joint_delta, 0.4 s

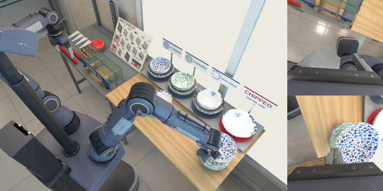R joints 23 20 -49 92 22 49 -148, 298 -614 174, 21 -8 -98, 91 -34 22, 5. L joints -5 -7 -3 96 -20 92 2, 330 307 383, 0 0 -100, 0 -100 0, 110. Torso joints 532. Base. Camera -150 -604 1084, 50 38 -78, 56 -83 -5

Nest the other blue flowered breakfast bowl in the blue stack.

R478490498517491484516496 L500500499500500500499500 B500500500
